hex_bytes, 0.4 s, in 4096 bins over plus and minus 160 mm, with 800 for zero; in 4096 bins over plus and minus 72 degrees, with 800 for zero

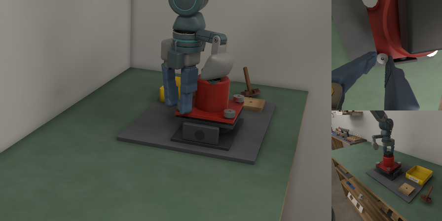R 57 401 1065, 1 100 0, 71 -1 -70, 25. Camera 488, 1 36 93, 100 -4 0

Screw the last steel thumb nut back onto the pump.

7B678A8038007F7D03FEB
